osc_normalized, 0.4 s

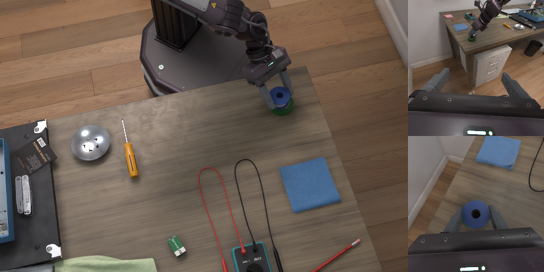R 501 -380 817, 59 -20 -78, -33 -94 0, 53. L 345 65 958, 24 -85 -47, -97 -26 -3, 110. Camera 731 -1031 1969, -26 36 -90, 84 54 -4

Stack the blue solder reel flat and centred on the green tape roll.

[0.043, 0.048, -0.101, -0.002, 0.003, 0.012, 0.21, 0.000, 0.000, 0.000, 0.000, 0.000, 0.000, -1.00]
